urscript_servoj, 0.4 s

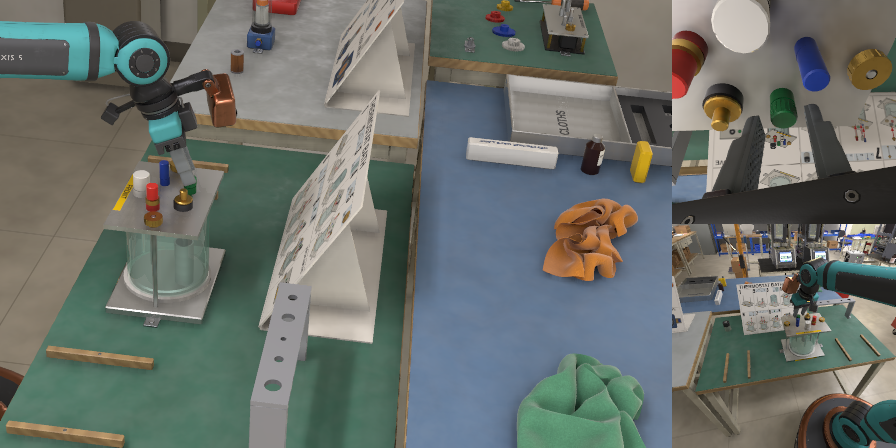R joints -8 -21 118 -4 64 14, 512 44 979, 33 -3 -94, 9 100 0, 33. Camera 334 -1427 1841, 24 80 -54, 97 -24 7
servoj([-0.1316, -0.3664, 2.0570, -0.0779, 1.1197, 0.2402])
rq_move(178)

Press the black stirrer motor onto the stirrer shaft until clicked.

servoj([-0.2146, -0.2713, 1.9281, -0.0974, 1.1523, 0.2801])
rq_move(117)
